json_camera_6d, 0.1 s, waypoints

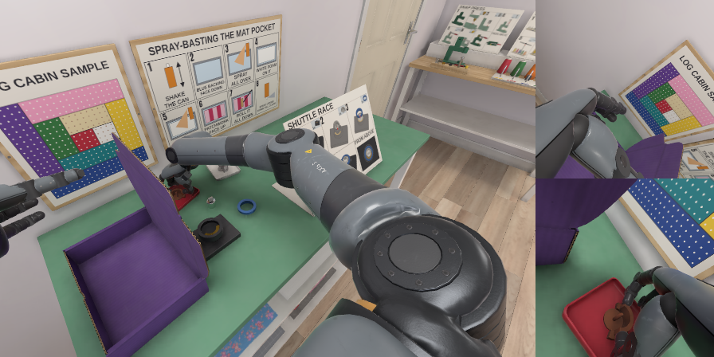R -301 46 837, 0 75 66, -98 -15 16, 21, tips 16 21 108, 26 71 109, 6 45 63, -14 43 56. L -328 13 369, 20 -37 91, 90 -29 -31, 96, tips 17 13 122, 29 -106 123, 6 -107 125, -18 -107 121. Base. Camera 604, 0 -75 -66
{"right": {"position": [-0.301, 0.046, 0.837], "rotation": [-0.217, 0.648, -0.730, -0.976, -0.146, 0.160], "gripper": 0.021, "thumb": [0.016, 0.021, 0.108], "index": [0.026, 0.071, 0.109], "middle": [0.006, 0.045, 0.063], "ring": [-0.014, 0.043, 0.056]}, "left": {"position": [-0.328, 0.013, 0.369], "rotation": [-0.380, -0.882, -0.280, 0.904, -0.290, -0.314], "gripper": 0.096, "thumb": [0.017, 0.013, 0.122], "index": [0.029, -0.106, 0.123], "middle": [0.006, -0.107, 0.125], "ring": [-0.018, -0.107, 0.121]}, "base": [0.000, 0.000, 0.000]}

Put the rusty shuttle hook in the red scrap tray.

{"right": {"position": [-0.300, 0.048, 0.838], "rotation": [-0.213, 0.648, -0.731, -0.977, -0.143, 0.158], "gripper": 0.024, "thumb": [0.016, 0.018, 0.108], "index": [0.026, 0.074, 0.109], "middle": [0.006, 0.045, 0.063], "ring": [-0.013, 0.043, 0.056]}, "left": {"position": [-0.327, 0.013, 0.369], "rotation": [-0.380, -0.882, -0.280, 0.904, -0.290, -0.314], "gripper": 0.096, "thumb": [0.017, 0.013, 0.122], "index": [0.029, -0.106, 0.124], "middle": [0.006, -0.107, 0.125], "ring": [-0.018, -0.107, 0.121]}, "base": [0.000, 0.000, 0.000]}
